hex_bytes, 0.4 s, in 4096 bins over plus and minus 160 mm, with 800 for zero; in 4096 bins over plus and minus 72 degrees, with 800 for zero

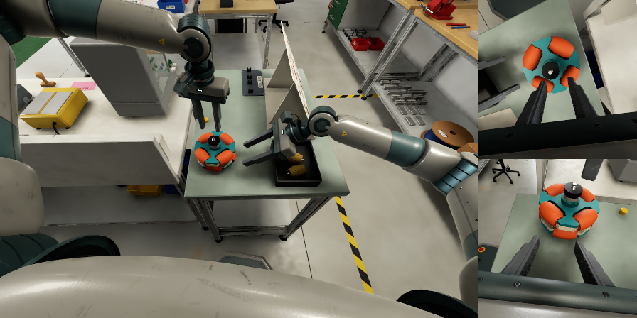R 30 530 378, -76 64 4, 5 0 100, 69. L -93 441 425, 0 100 1, -97 0 23, 42. Base. Head 8 56. Camera 589, 0 83 56, 100 0 0

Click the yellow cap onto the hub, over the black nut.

8B871171D800800800761444A31990803808801ACD800800800800800
